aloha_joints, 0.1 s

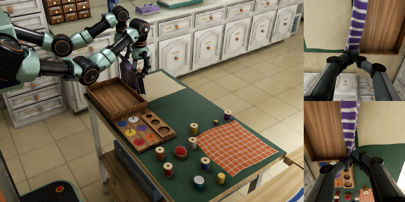R joints 54 -17 59 -11 -114 10, 636 -92 164, 0 0 -100, 100 0 0, 0, tips 0 -11 146, 12 1 147, -12 2 147. L joints 56 -16 59 -10 -115 8, 639 94 177, 0 0 -100, -100 2 0, 0, tips 0 3 144, 12 2 146, -12 -7 146. Torso joints 724. Base. Camera 35 -1154 827, 44 71 -56, 84 -54 -2
[0.972, -0.282, 1.030, -0.174, -2.012, 0.136, 0.00, 0.000, 0.003, 0.144, 0.012, 0.002, 0.146, -0.012, -0.007, 0.146, 0.946, -0.297, 1.035, -0.194, -1.989, 0.167, 0.00, 0.000, -0.011, 0.146, 0.012, 0.001, 0.147, -0.012, 0.002, 0.147, 0.724, 0.000, 0.000, 0.000]

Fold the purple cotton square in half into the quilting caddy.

[0.969, -0.282, 1.038, -0.176, -2.016, 0.135, 0.00, 0.000, -0.018, 0.131, 0.012, 0.018, 0.136, -0.012, 0.011, 0.137, 0.943, -0.300, 1.042, -0.196, -1.993, 0.166, 0.00, 0.000, 0.017, 0.131, 0.012, -0.018, 0.136, -0.012, -0.018, 0.136, 0.724, 0.000, 0.000, 0.000]
